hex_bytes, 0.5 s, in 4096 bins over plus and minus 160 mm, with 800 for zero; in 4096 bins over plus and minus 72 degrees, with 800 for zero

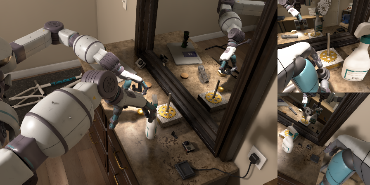R 10 728 673, 0 100 0, 93 0 38, 119, tips 21 -14 152, 30 130 154, 6 130 155. L 42 1015 1114, 18 87 -45, -94 2 -34, 25, tips 24 -27 133, 25 -89 135, 9 -56 79. Base. Camera 2052, 4 66 75, 100 -5 0

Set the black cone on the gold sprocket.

800800800800800800000800800800800800800800800800A432DA5F27AA80689EEB2800800800800800800800800800800800800
